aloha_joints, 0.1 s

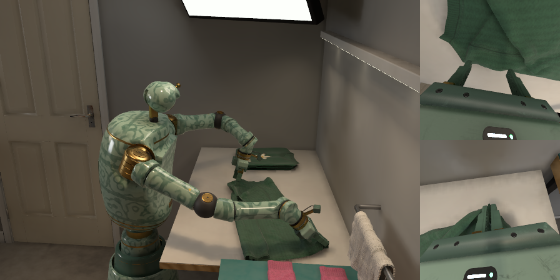R joints 78 21 -63 43 64 -45 -156, 805 -235 854, 73 13 -67, 18 -98 1, 7. L joints 96 47 -93 107 134 -110 -75, 437 206 882, -26 -4 -97, 17 -99 0, 77. Torso joints 255. Base. Camera 575 -1563 1708, -14 93 -33, 99 14 -1
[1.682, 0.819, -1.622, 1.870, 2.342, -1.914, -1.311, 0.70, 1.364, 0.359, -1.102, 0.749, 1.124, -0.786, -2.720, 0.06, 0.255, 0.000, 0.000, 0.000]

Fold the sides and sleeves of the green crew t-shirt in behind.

[1.682, 0.819, -1.622, 1.870, 2.342, -1.914, -1.311, 0.70, 1.357, 0.315, -1.099, 0.664, 1.056, -0.601, -2.781, 0.04, 0.255, 0.000, 0.000, 0.000]
